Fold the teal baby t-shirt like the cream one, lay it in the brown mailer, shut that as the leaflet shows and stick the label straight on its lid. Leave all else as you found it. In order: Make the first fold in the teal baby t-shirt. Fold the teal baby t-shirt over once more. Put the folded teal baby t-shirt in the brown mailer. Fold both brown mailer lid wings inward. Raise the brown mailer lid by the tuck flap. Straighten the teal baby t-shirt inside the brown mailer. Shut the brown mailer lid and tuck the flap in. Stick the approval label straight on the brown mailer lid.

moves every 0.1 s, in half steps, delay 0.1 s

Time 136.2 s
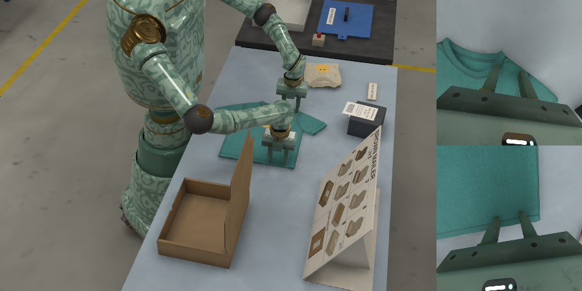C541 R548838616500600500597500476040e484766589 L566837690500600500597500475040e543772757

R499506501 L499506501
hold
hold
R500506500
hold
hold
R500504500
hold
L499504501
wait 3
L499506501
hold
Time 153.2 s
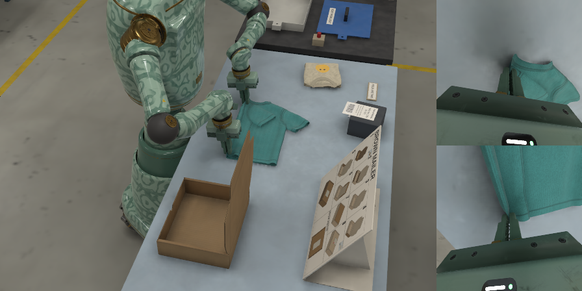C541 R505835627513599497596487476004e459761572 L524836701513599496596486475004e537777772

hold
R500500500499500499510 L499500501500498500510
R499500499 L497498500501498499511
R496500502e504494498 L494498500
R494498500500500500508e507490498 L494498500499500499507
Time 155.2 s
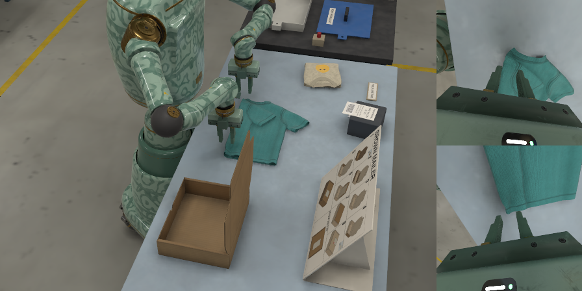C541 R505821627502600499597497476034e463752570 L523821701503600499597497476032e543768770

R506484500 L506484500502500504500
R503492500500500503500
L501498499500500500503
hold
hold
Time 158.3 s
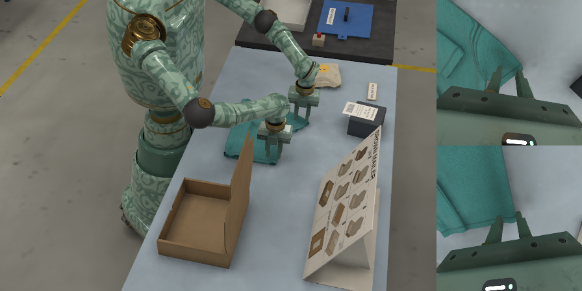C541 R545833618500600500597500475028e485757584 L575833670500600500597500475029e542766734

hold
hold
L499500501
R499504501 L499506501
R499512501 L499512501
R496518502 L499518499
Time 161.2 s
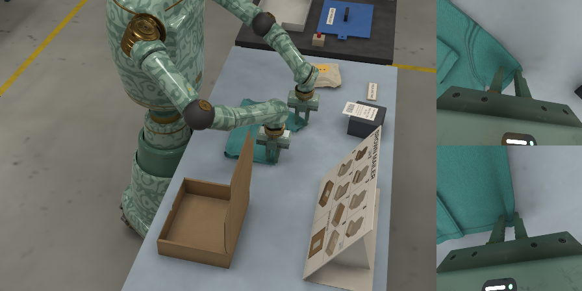C541 R544838619500600500597500476018e485759585 L575837670501600500597499475017e541768732

hold
R500504500500500500493 L499506501501500501495
hold
R501506499500500500497 L499504501501500501496
hold
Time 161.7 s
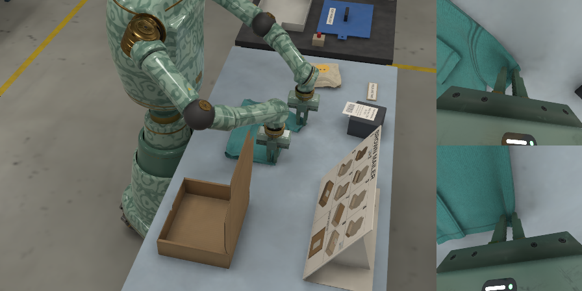C541 R544838619500600500597500476009e485759585 L575837670500600500597500475009e541768731

R499504499500500500497 L500506500500500500497
hold
hold
R501506499
L499504501
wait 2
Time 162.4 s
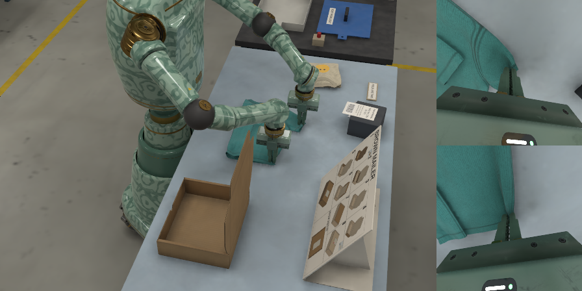C541 R544838619499600500597501476004e485759585 L575837670501600500597499475003e541768732

L499506501
R499504499
hold
hold
R499506499
hold
hold
hold
hold
hold
hold
hold
hold
hold
L499504501
hold
L499506501
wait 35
L499504501
R499502499 L499496501
R499500499499500499500 L497488503500500503500
R499496499 L496476502
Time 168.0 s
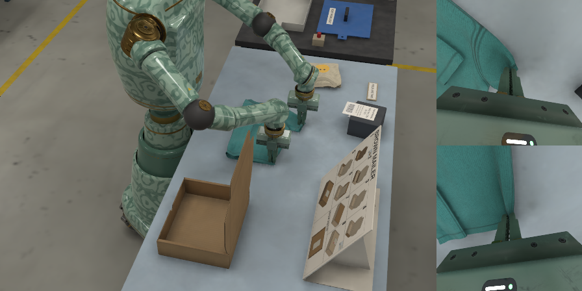C541 R544838619500600500597500476003e485759585 L575837670500600500597500475002e541768732

R497492500500500500495 L493468502499500501495
R496492502 L489466503
R496490502 L486468503
R494490500 L482470505
R493492502 L479472505
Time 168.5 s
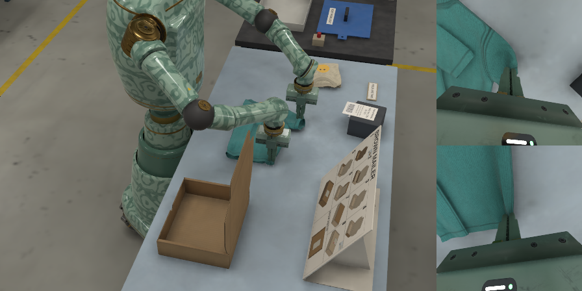C541 R543836619500600500597500476002e484758584 L572829671499600500597501475002e544766737

R492492503 L476472508
R492490503 L471472508
R490492502 L466474510
R489492503 L462476508
R489492503 L456480511
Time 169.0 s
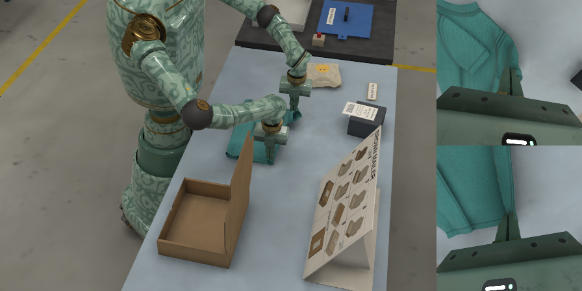C541 R541834619500600500597500476002e483757582 L565822673499600500597500475002e545765743

R486494503 L452484513
R487496502 L456488511
R489496503 L465492508
L479496505
hold
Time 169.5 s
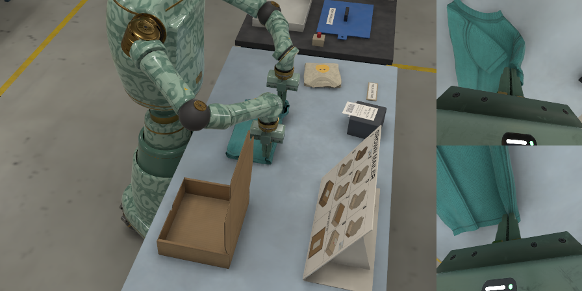C541 R538833620500600500597500476002e481756581 L554818675499600500597501475002e546765747

hold
hold
R496496502 L486500503
R489492503 L471500508500500497500
R483488503 L458502510
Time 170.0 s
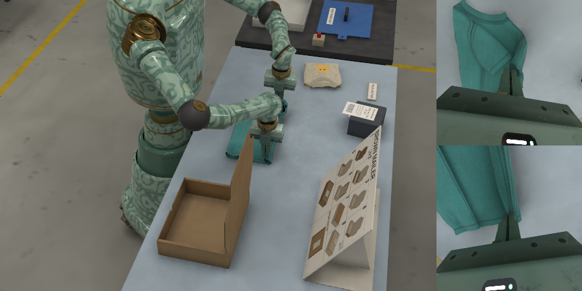C541 R537832620500600500597500476002e481756581 L551819676500600500597500475002e546765748

R480488503 L451502511
R482490505 L454506511
R480492506 L459512511
R482494505 L465516508
R482496505 L468520508
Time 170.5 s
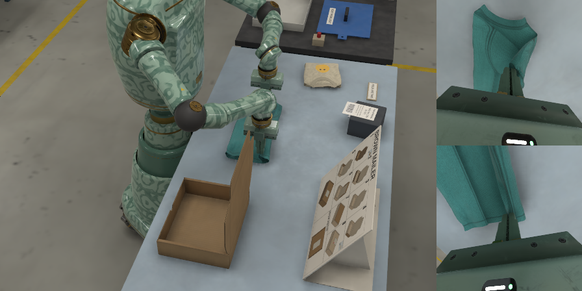C541 R532830621500600500597500475002e478755578 L540821679500600500597500475002e545767751

R482498505 L472522507
R482502505 L476522505
R483504503 L480524506
R485504505 L485522505
R486504503 L489518503
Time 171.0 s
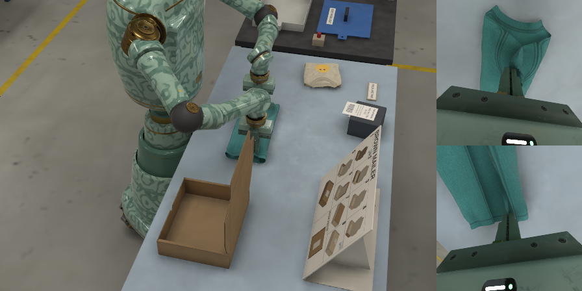C541 R528830623500600500597500476002e476755577 L534827680500600500597500475002e543771752

R489506503499500499500 L493516502
R489508503 L496514502
R490508502 L496514502
R493506502 L496510502
R496502502 L497506500
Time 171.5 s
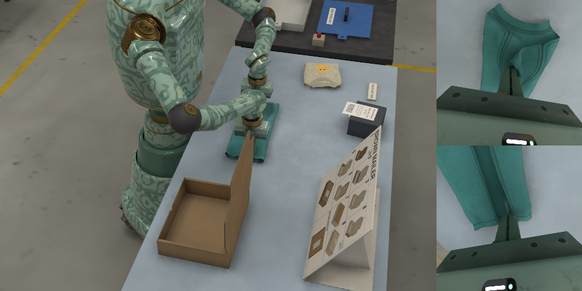C541 R525832623500600500597500476002e474756577 L532831681500600500597500475002e541773752

L500502500
hold
R500500500
hold
R499500501
R496500502 L499500501
R493500502 L496500502
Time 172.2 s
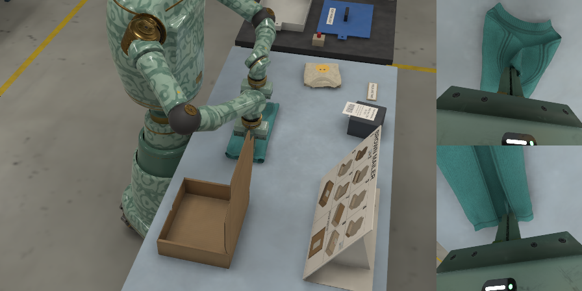C541 R525832624500600500597500476002e474756577 L532831681500600500597500475002e541774752

R490500502 L493500502501498499500
R489502503 L493500502
R486502503 L493500502500500500500
R485502505501502501500 L493500502
R487500505 L493502502
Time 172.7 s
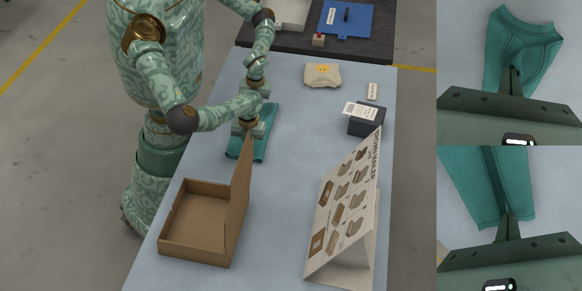C541 R522833624500600500597500475002e473757576 L531832681500600500597500476002e541774752

R492500503
hold
L499498501
hold
hold
R497500500500498500510 L497500500500500500510
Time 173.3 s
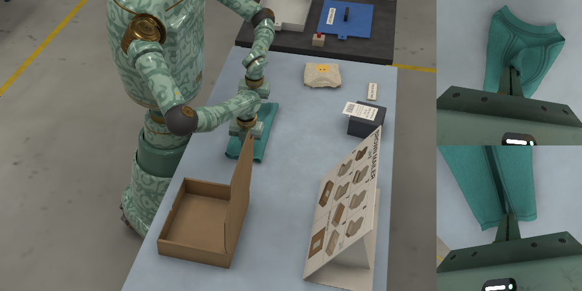C541 R521833625500600500597500475002e472757576 L530832681500600500597500476002e541774752

R496498502 L497500500500500500513
R493498502 L494500500
R493498502499500499506 L490498502500500500507
R493498502 L489498503
R492498503 L490500502
